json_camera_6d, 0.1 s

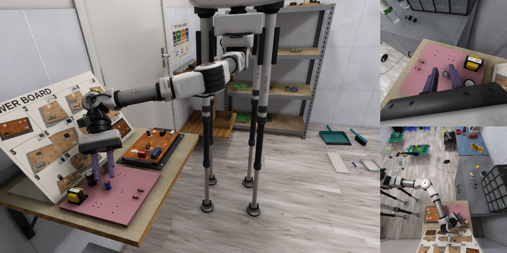R -239 135 600, 23 92 -31, -96 17 -20, 26. Base. Camera 437, -6 -88 -47
{"arm": {"position": [-0.239, 0.135, 0.600], "rotation": [0.132, -0.345, -0.929, -0.964, 0.175, -0.202], "gripper": 0.026}, "base": [0.000, 0.000, 0.000]}

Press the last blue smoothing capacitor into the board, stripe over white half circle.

{"arm": {"position": [-0.239, 0.138, 0.602], "rotation": [0.132, -0.345, -0.929, -0.964, 0.175, -0.201], "gripper": 0.026}, "base": [0.000, 0.000, 0.000]}
